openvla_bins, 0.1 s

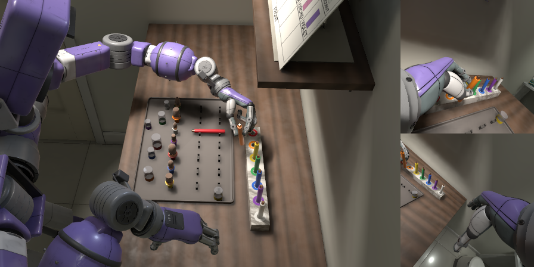R -35 222 849, 1 65 76, 99 -10 8, 96, tips 15 -12 123, 21 106 124, 4 106 125, -13 107 122. L 120 -6 1222, 0 99 -11, -98 3 20, 8, tips 15 -34 125, 24 -58 126, 7 -57 125, -10 -43 56. Base. Camera 1055, -1 -64 -77

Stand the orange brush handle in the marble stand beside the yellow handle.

128 128 128 128 128 128 255 128 128 128 128 128 128 128 128 128 128 128 128 137 126 132 120 118 128 0 128 128 128 128 128 128 128 128 128 128 128 128 128 128 128
